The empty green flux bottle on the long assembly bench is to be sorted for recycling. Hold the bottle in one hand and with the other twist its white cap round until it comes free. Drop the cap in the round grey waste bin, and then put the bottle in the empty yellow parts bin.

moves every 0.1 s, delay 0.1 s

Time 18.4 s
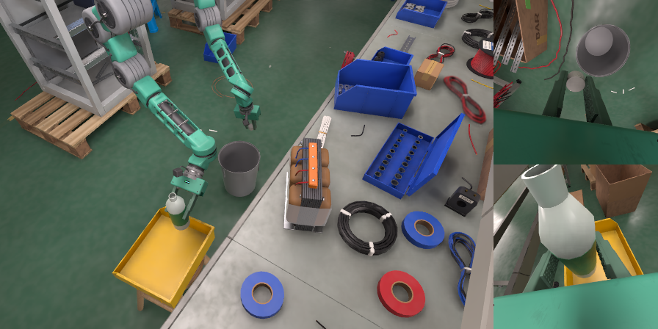C552 R437738375461543418410500543058e401667485 L503781526518598507407515534028e454674596

R452525467500514500500 L478553518503517499500
R453525468500513500500 L478553517504517499500
R456523470500512500500 L477554518504517500500
R461521474500511500500 L478552518504517500500
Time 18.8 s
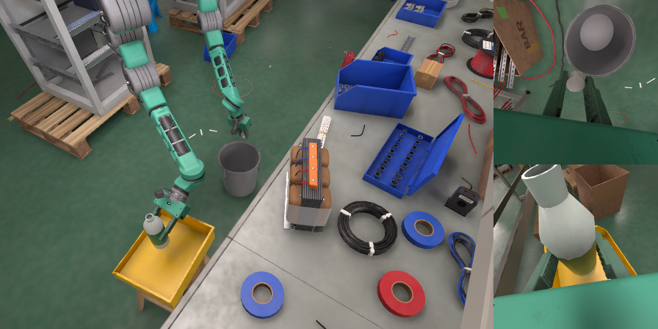C552 R419748363447543426419500558058e410672479 L494803533521597508418513556028e456679595

R472515481500508500500 L480545517503515500500
R482510488500505500500 L484539515503513500500e508507483
R492504494 L489527509502509500500
R497502497500501500500 L493516506501505500500
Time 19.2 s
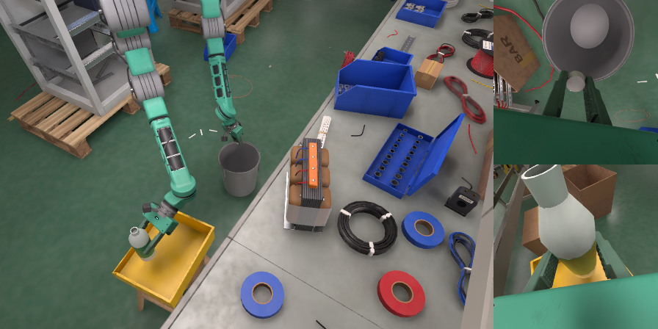C552 R411752357442542431424500564058e414674473 L487819539523597509430511570028e460682589

L497506502
R500500500
hold
hold
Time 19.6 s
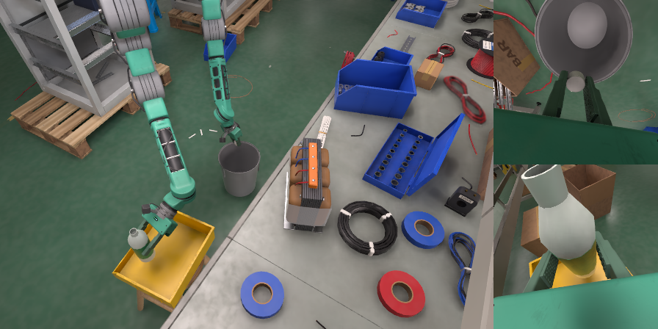C552 R411752357441542431424500565058e414674473 L486820540523597508431510571028e460682588

hold
L500500500500500500518
L500500500
hold
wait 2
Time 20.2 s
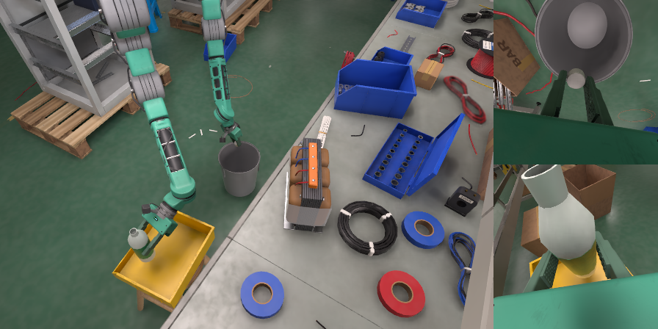C552 R411752357441542431424500565058e414674473 L486820539523597508431510571038e460682588

hold
hold
hold
R500504500
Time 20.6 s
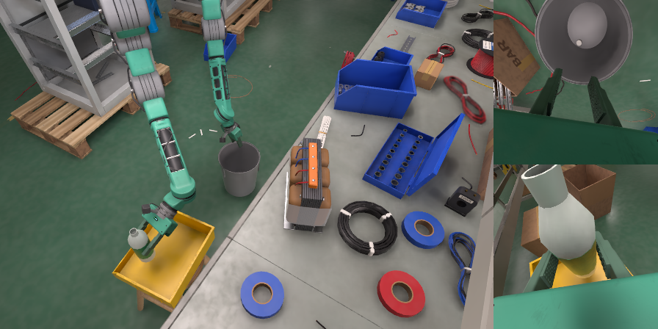C552 R411752357441542431424500565058e414674473 L486820539523597508431510571046e460682588

R500509500
R500518500
R500527500
R500538501
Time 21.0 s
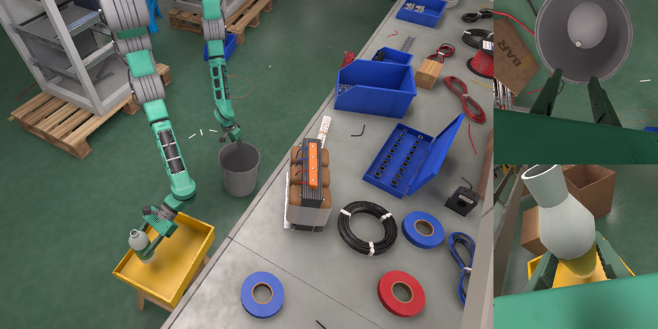C552 R411757357441542431424500565058e415676469 L486820539523597508431511571046e460682588

R501543500
R501542500
R501535500
R500527501
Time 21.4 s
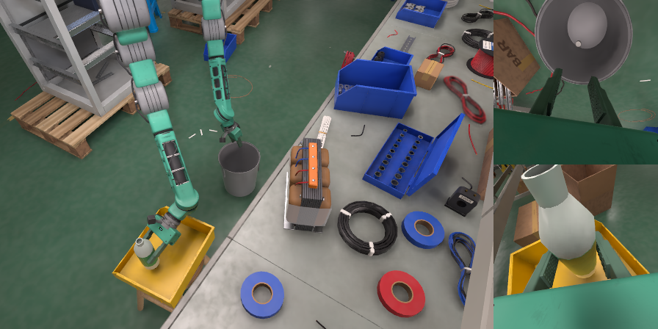C552 R411773357441542431424500565058e420679459 L486820539523597508431511571046e460682588

R500518501
R500509500
hold
hold
